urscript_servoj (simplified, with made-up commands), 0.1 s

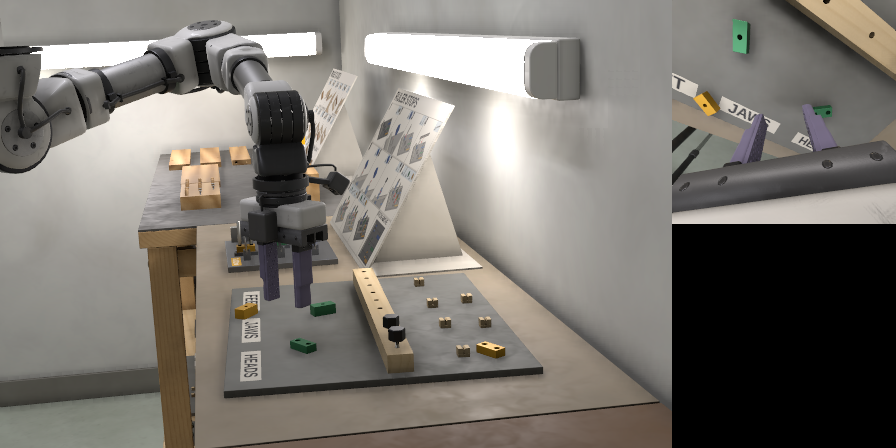R joints -42 103 95 128 82 78 -123, 596 -136 65, 0 0 -100, 63 -77 -1, 46. Torso joints 621. Base. Camera 511 -1314 404, 12 97 -21, 99 -14 -5
servoj([-0.7392, 1.8055, 1.6665, 2.2256, 1.4354, 1.3572, -2.1456])
rq_move(148)
set_torso([0.621])
set_base([0.000, 0.000, 0.0000])

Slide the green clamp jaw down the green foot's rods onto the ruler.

servoj([-0.6058, 1.7802, 1.7011, 2.1435, 1.4622, 1.3460, -2.1190])
